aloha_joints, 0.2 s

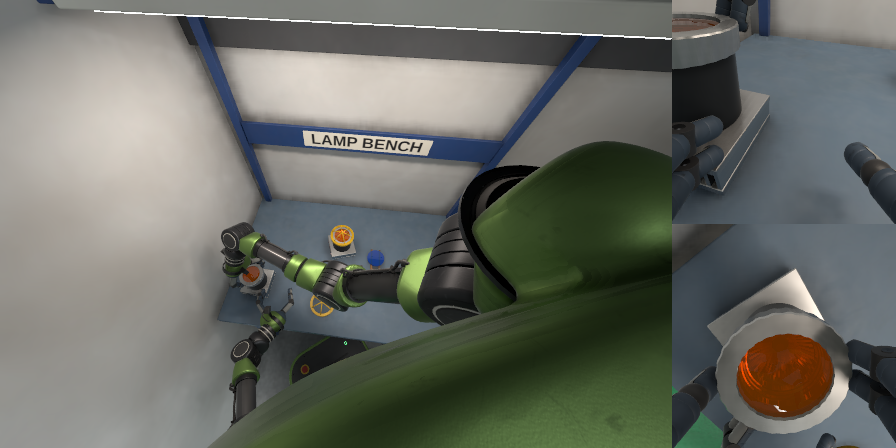R joints -32 24 68 34 -86 97, 507 110 117, 4 -8 -100, 41 -91 9, 84, tips 0 -51 145, 12 50 147, -12 50 146. L joints -6 -22 80 92 -56 -17, 413 55 54, 87 -38 -32, -41 -91 -4, 86, tips 0 52 146, 12 -51 146, -12 -51 147. Torso joints 781. Base. Camera 92 -33 953, 46 -26 -85, -49 -87 0
[-0.106, -0.380, 1.399, 1.601, -0.974, -0.298, 0.68, 0.000, 0.052, 0.146, 0.012, -0.051, 0.146, -0.012, -0.051, 0.147, -0.567, 0.415, 1.182, 0.601, -1.509, 1.702, 0.66, 0.000, -0.051, 0.145, 0.012, 0.050, 0.147, -0.012, 0.050, 0.146, 0.781, 0.000, 0.000, 0.000]

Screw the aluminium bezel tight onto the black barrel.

[-0.103, -0.379, 1.380, 1.618, -0.987, -0.278, 0.56, 0.000, 0.052, 0.145, 0.012, -0.051, 0.146, -0.012, -0.038, 0.146, -0.590, 0.334, 1.305, 0.466, -1.232, 2.237, 0.55, 0.000, -0.026, 0.143, 0.012, 0.031, 0.146, -0.012, 0.030, 0.145, 0.781, 0.000, 0.000, 0.000]
